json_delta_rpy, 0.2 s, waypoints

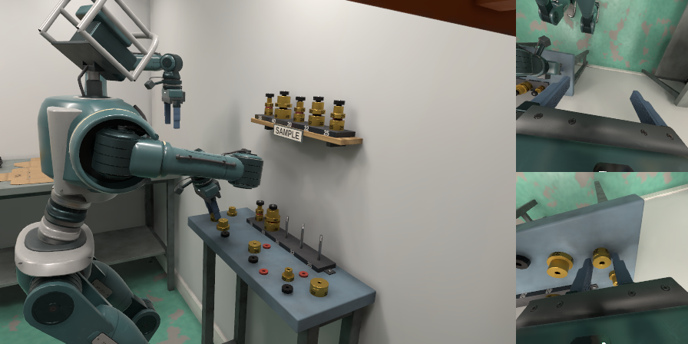R 395 82 26, 34 3 -94, -8 100 1, 36. L 303 286 313, 0 0 -100, 0 100 0, 110. Base. Camera -48 -1029 494, 46 85 -25, 88 -47 6

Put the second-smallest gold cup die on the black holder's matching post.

{"right": {"position": {"x": -0.1, "y": -0.1, "z": -1.6}, "rotation": {"roll": 0.0, "pitch": 0.0, "yaw": -0.5}, "grip": 0.00}, "base": {"forward": -0.1, "left": 0.0, "turn_left": 0.0}}
